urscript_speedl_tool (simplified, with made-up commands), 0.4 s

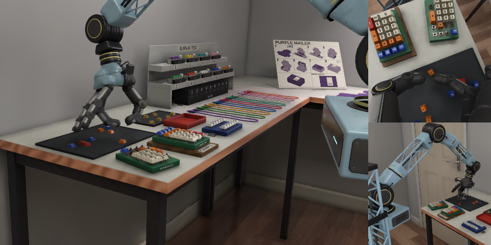R -159 290 1119, 24 92 -30, -80 2 -60, 17, tips 0 -21 158, 30 125 156, 0 19 160, -30 124 157. Camera 340, 1 24 97, 100 -4 0

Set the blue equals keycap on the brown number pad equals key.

speedl(in_tool([-0.211, -0.043, -0.078, -0.07, 0.00, 0.17]), a=5)
rq_move(227)
set_thumb([0.000, 0.000, 0.000])
set_index([0.000, 0.000, 0.000])
set_middle([0.000, 0.000, 0.000])
set_ring([0.000, 0.000, 0.000])
